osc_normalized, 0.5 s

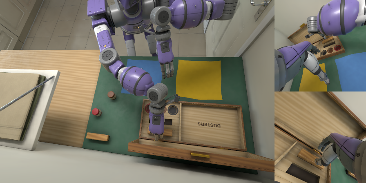R 755 12 101, 12 -5 -99, 95 -27 13, 36, tips 15 21 124, 24 72 125, 7 72 125, -10 40 66. L 470 91 211, 0 0 -100, -100 -1 0, 96, tips 15 12 123, 21 -106 124, 4 -106 125, -13 -107 122. Base. Camera 826 20 838, -37 -11 -92, 15 97 -17

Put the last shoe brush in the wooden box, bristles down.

[0.000, 0.000, 0.000, 0.000, 0.000, 0.000, 0.25, 0.000, 0.000, 0.000, 0.000, 0.000, 0.000, 0.000, 0.000, 0.000, 0.000, 0.000, 0.000, 0.001, -0.002, -0.002, 0.000, 0.000, 0.000, -1.00, 0.000, 0.000, 0.000, 0.000, 0.000, 0.000, 0.000, 0.000, 0.000, 0.000, 0.000, 0.000, -0.013, 0.115, -0.022]
